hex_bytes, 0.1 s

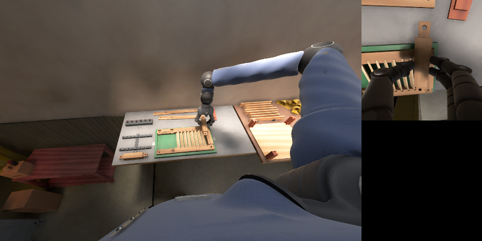R 178 734 568, 7 99 -7, 100 -7 -1, 31, tips 0 -27 176, 15 27 178, -15 27 178. Base. Head -15 50. Camera 838, 0 77 63, 100 0 0

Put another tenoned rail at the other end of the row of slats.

7956EB7EE7E57E57DEE48800800800800800800800800800800800800800800
